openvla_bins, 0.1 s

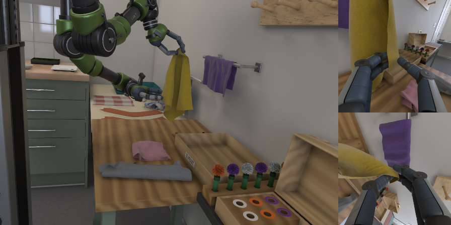R 47 -254 1101, 82 52 26, 56 -82 -13, 0, tips 0 -4 146, 12 5 148, -12 4 147. L -31 -65 1132, 87 22 -45, -49 19 -85, 11, tips 0 15 145, 12 -14 146, -12 -14 146. Camera 455, 10 -95 -28

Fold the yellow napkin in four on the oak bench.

128 128 128 128 128 128 0 128 128 128 128 128 128 128 128 128 128 128 128 128 128 128 1 128 124 126 128 131 127 128 132 127
